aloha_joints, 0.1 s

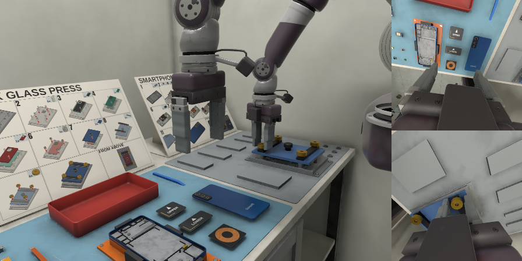R joints -20 24 46 78 0 31 -56, 436 -51 60, 1 1 -100, 97 -25 1, 36. L joints 21 27 -8 130 0 31 -20, 369 308 175, 1 0 -100, 2 -100 0, 88. Torso joints 802. Base. Camera 38 686 322, 65 -72 -25, -75 -66 -4
[0.370, 0.474, -0.144, 2.264, 0.008, 0.537, -0.357, 0.94, -0.349, 0.420, 0.809, 1.363, 0.007, 0.540, -0.978, 0.38, 0.802, 0.000, 0.000, 0.000]

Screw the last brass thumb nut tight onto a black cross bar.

[0.370, 0.474, -0.144, 2.264, 0.008, 0.537, -0.357, 0.94, -0.351, 0.424, 0.808, 1.362, 0.001, 0.541, -1.019, 0.38, 0.802, 0.000, 0.000, 0.000]
